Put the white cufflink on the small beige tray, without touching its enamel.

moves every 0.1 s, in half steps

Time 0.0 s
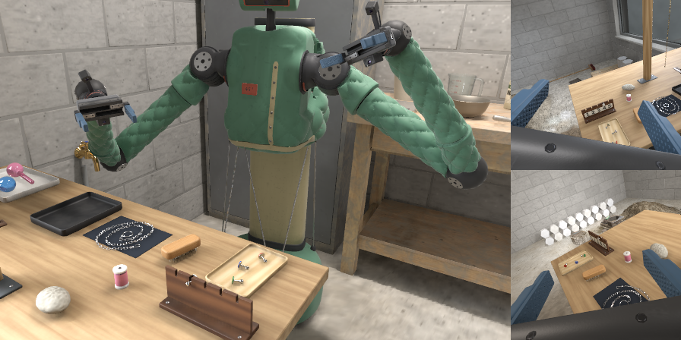C521 R409561490553520417415507447110e357632628 L548515475427515433443542571110e666604531

R500498502 L499498504500500500460
L489506490502500498460
L475520472508498497460
L458534452515496496460
L447546440519494494460
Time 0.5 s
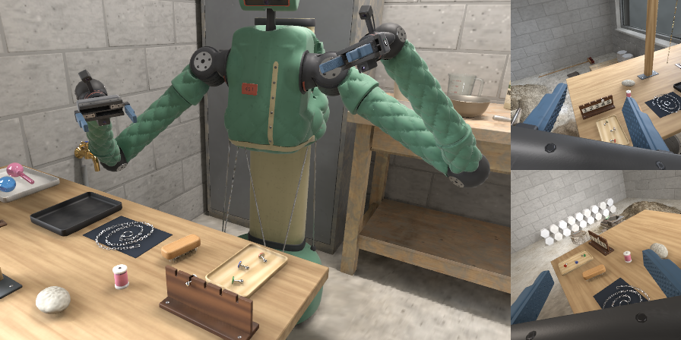C521 R409561490553520417415507447110e357632628 L542521467429521433443538573058e665601528

L440554433525494493460
L439558431529492492479e444490434
L437556429530492490500e427498426
L437556429532492490500e421500427
L437558429534492490500e417502430
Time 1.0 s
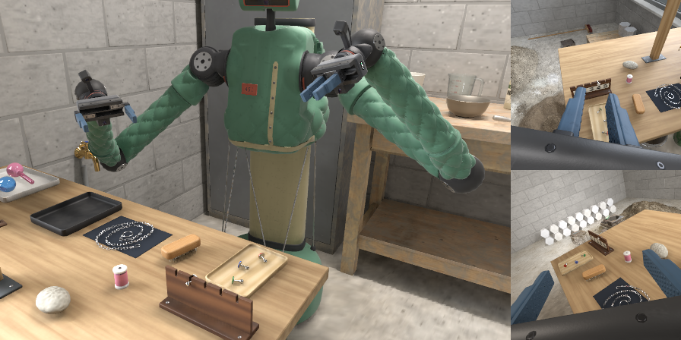C521 R409561490553520417415507447110e357632628 L527536448436543437440522577026e651598512

L439558431536490491500
L440558433536490489500
L442554436536490489500
L442554436536490489500
L444552438536490489500
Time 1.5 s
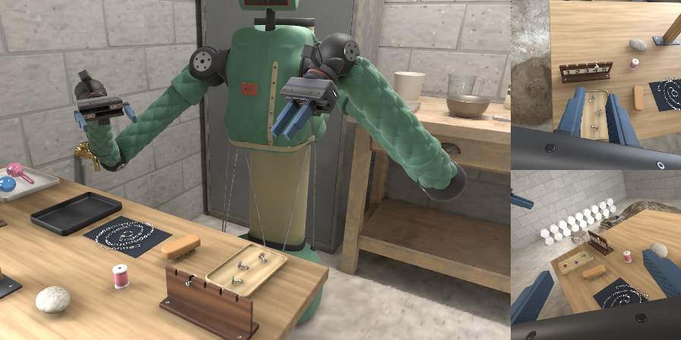C521 R409561490553520417415507447110e357631628 L511552430446568450435503576026e630597496

L444552438536490489500
L444552438534490490500e405498457
L442554436534490490500e400498460
L442554434534490490500
L442552434534492490500
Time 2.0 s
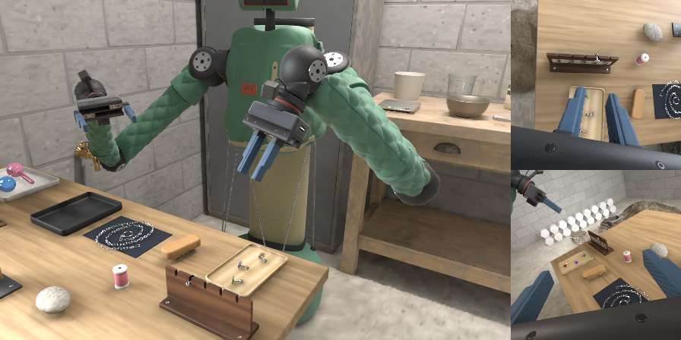C521 R409561490553520417415507447110e357631628 L496566413456585470428487568026e607595485

L440554433534492490500
L440558435532490490500
L442562438527490492500
L443566444525492493500e401490483
L444574450523494493500
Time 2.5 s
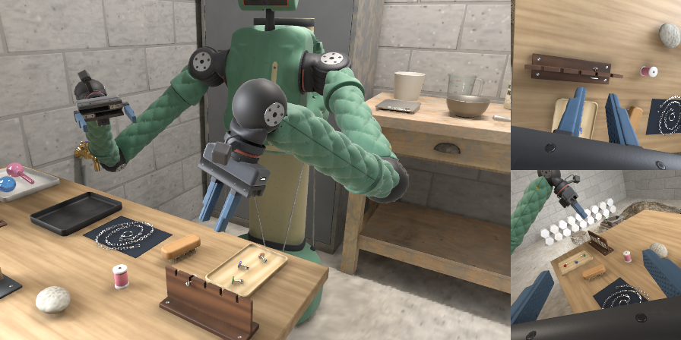C521 R409561490553520417415507447110e357631629 L482581398464593490423476559026e584590478

L450580463519494494500
L462580479508496497500
L475570491502498500500
L484552502
L493534505
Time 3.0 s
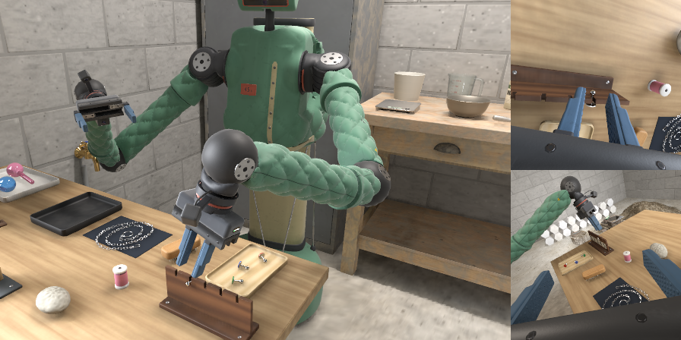C521 R409561490553520417415507447110e357631629 L472600392467594498420473554026e573593479

L497514504500500500500
hold
hold
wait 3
L506494503
R502496502 L508492503
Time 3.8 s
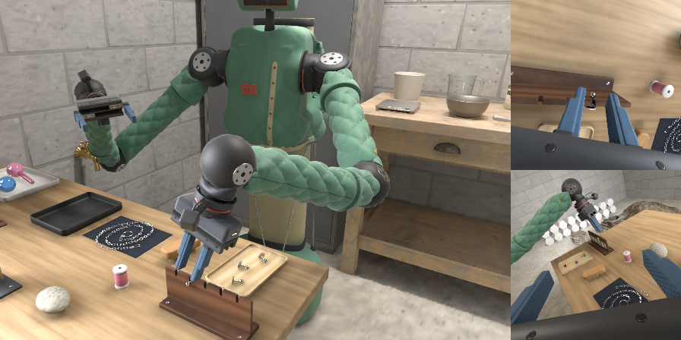C521 R409561490553520417415507447110e357631629 L472602393467594498420473554026e573594479

hold
hold
hold
L498512500
L494524499e479514507
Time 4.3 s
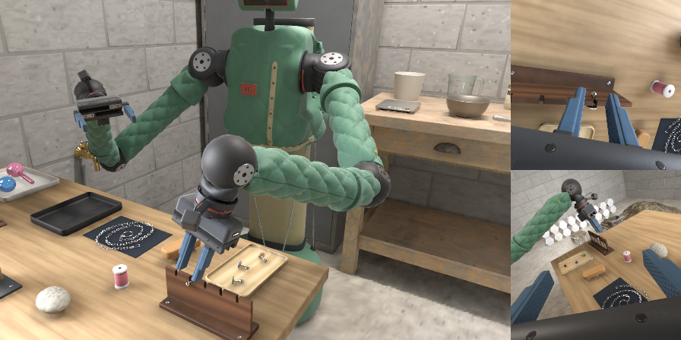C521 R409561491553520417415507447110e356631629 L472602393467594498420473554026e573594479

L492530503
L493528505
L495522505
L497516504
hold
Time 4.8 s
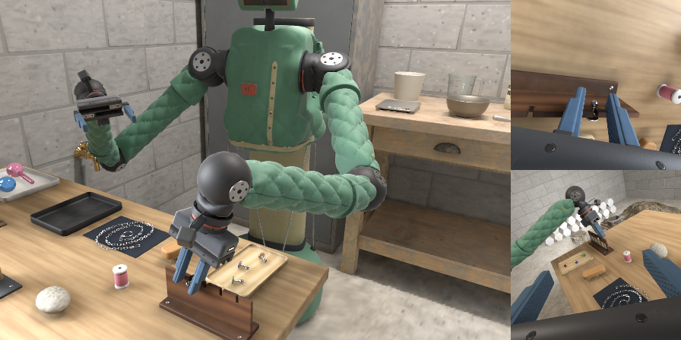C521 R409561491553520417415507447110e357631629 L470610393467594498420473554026e572597481

L502500502
hold
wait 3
L500496502
hold
hold
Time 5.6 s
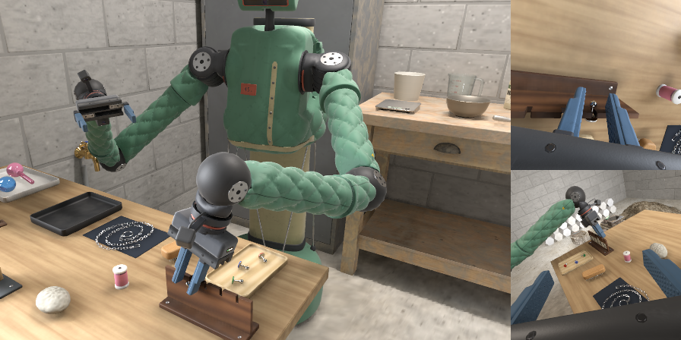C521 R409561491553520417415507447110e357631629 L470610393467594498420473554026e572598481

hold
L504498501500500502481
hold
hold
hold
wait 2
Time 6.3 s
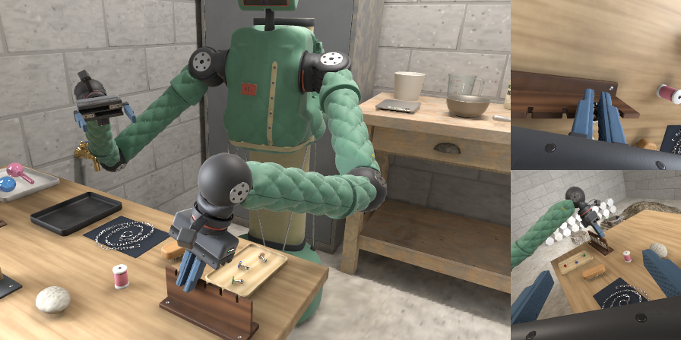C521 R409561491553520417415507447110e357631629 L470610393466594498421473554008e572598481

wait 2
L502492502
L502482502
L504470503
L504458503
L511452508
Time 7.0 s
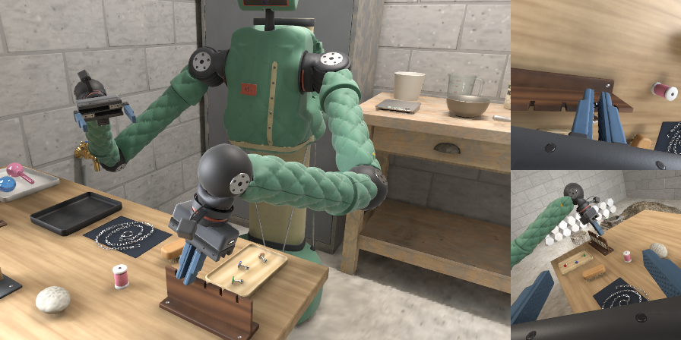C521 R409561491553520417415507447110e357631629 L470606393466594498421473554008e572596480

L522452519
L540468536498500500500
R504496501 L556488550496500499500e552530517
L567506559496500499500e565544525
L572512564496498499500e573544530
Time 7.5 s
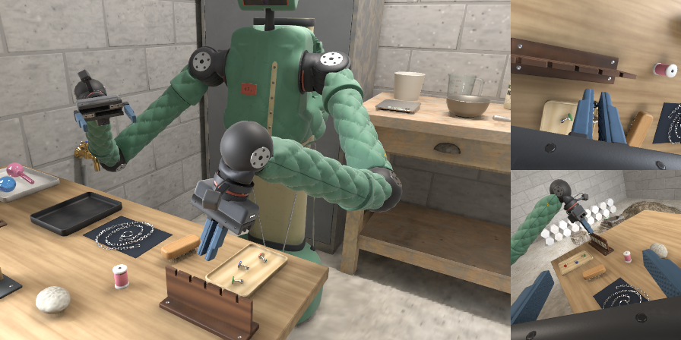C521 R409561491553519417415507447110e357631629 L479599401466594496420474555008e584600483

L572514564496498499500e575538530
L570516564496500497500e574534534
L563526557496500497500
L554540548496500499500
L538550535498500500500
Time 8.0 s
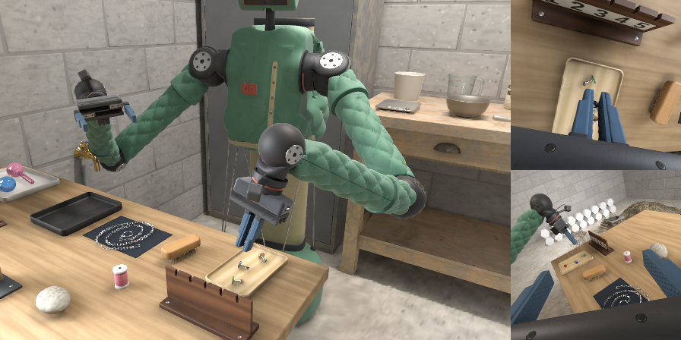C521 R409561491553519417415507447110e357631629 L496606418468594490420478555008e605609492

L523554521
R500498502 L511550510
L504540503
L502524502
L500510502
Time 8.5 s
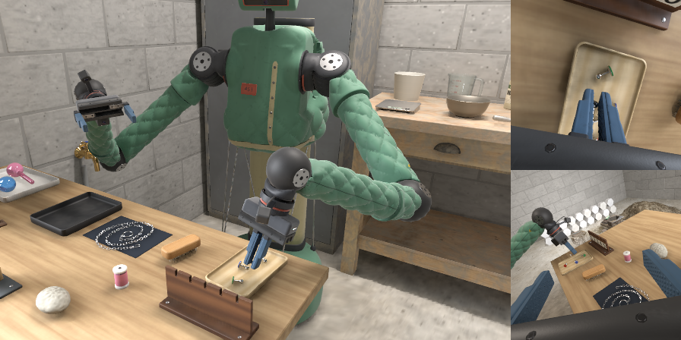C521 R409561490553520417415507447110e357631629 L499617420468594491419478555008e610613497

R502496502
L500496502
hold
hold
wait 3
L500508500497498494500
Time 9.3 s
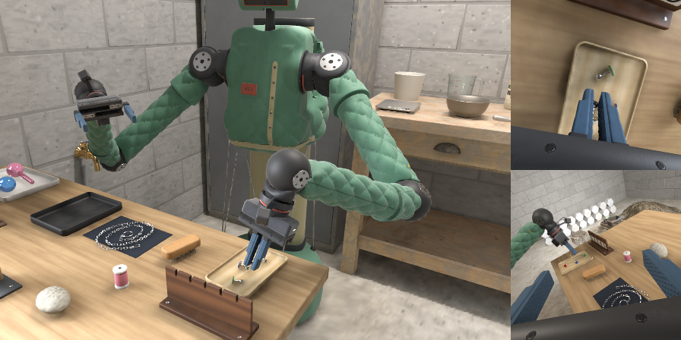C521 R409561490553520417415507447110e357631629 L499618420468594491420478555008e610614497

L500518500493496489500
L500522502494496487500
L502518502496496487500
L502512502497498492500
L502510502499498496500
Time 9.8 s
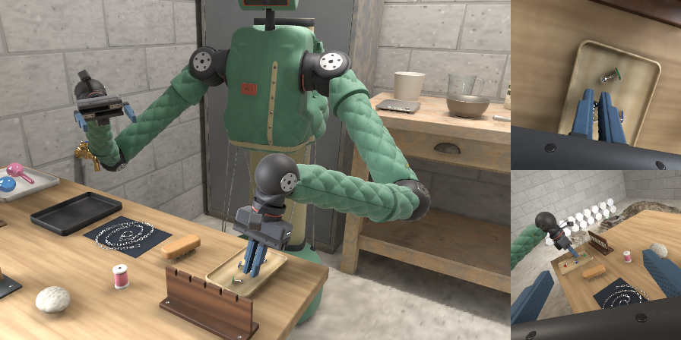C521 R409561490553520417415507447110e357631629 L499623420478596486416488553008e609613496

hold
L502500500
hold
hold
L502496502500500500507
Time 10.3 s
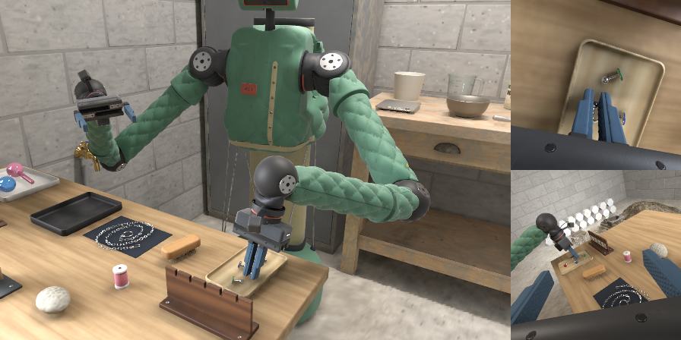C521 R409561490553520417415507447110e357631629 L499624420478597486416489553008e609613496

hold
hold
L502498500
L502496500
L502482502e486502496
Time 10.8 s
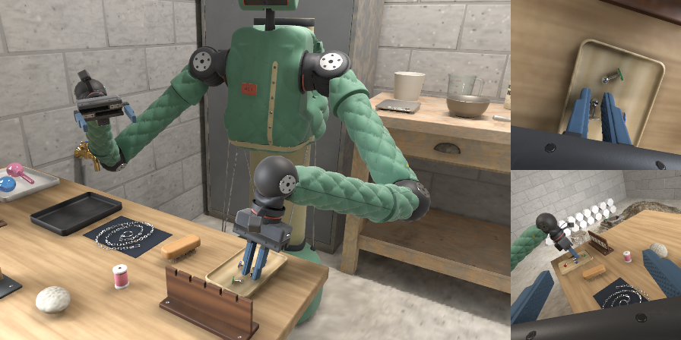C521 R409561490553520417415507447110e357631629 L499624420478597486416489553015e609613496

L502462502
L502438502
L505420505
L513404510e504450470
L520402513e520434468
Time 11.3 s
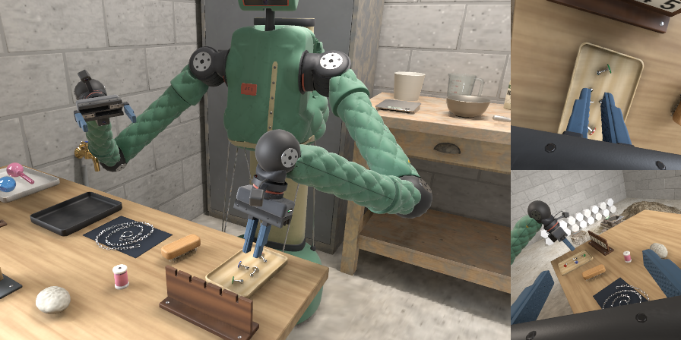C521 R409561490553520417415507447110e357631629 L500608421478597486416489553015e609607492

L520412513e528428471
L517434510e523440479
L509464507e512464487
L504484503
hold
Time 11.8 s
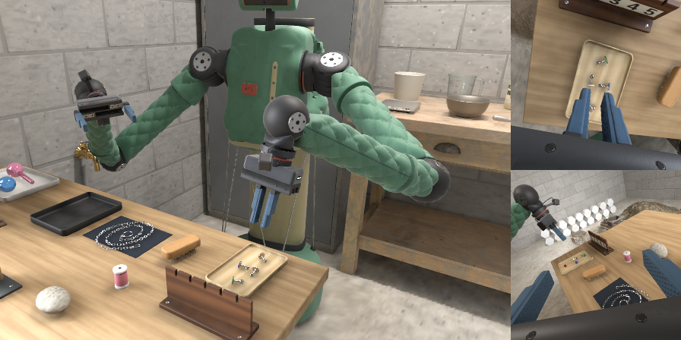C521 R409561491553520417415507447110e357631629 L503595423478597486416489553015e615594488

hold
hold
hold
hold
hold
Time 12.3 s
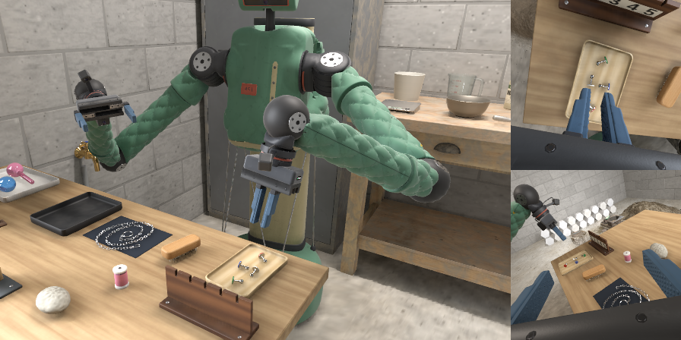C521 R409561490553520417415507447110e357631629 L503595423478597486416489553015e615594488

hold
hold
hold
hold
hold
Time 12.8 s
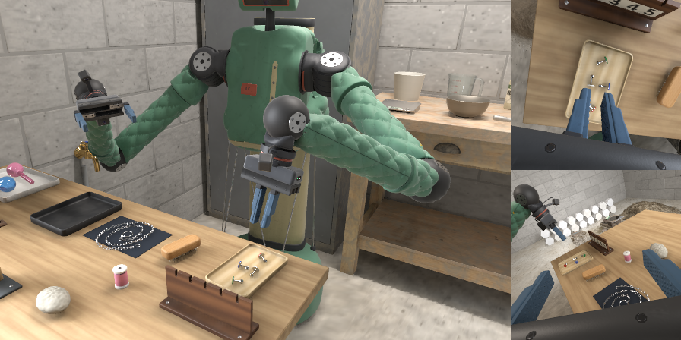C521 R409561490553520417415507447110e357631629 L503595423478597486416489553015e615594488

done
